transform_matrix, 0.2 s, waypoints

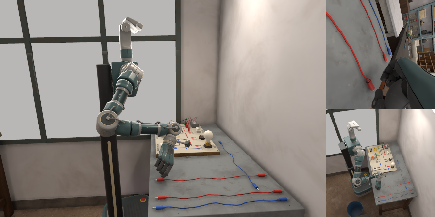R 121 -486 833, -52 6 -85, -11 -99 -1, 10, tips 18 29 107, 18 65 108, 7 43 74, -10 40 66, -22 39 60. Base. Camera -75 -1246 1323, 27 94 -22, 96 -28 -2
matrix: 0.850 -0.110 -0.516 0.121 -0.090 -0.994 0.063 -0.486 -0.519 -0.007 -0.855 0.833; gripper: 0.010; thumb: 0.018 0.029 0.107; index: 0.018 0.065 0.108; middle: 0.007 0.043 0.074; ring: -0.010 0.040 0.066; little: -0.022 0.039 0.060
base: 0.000 0.000 0.000

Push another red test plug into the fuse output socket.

matrix: 0.843 -0.118 -0.525 0.120 -0.094 -0.993 0.072 -0.487 -0.530 -0.012 -0.848 0.832; index: 0.017 0.065 0.108
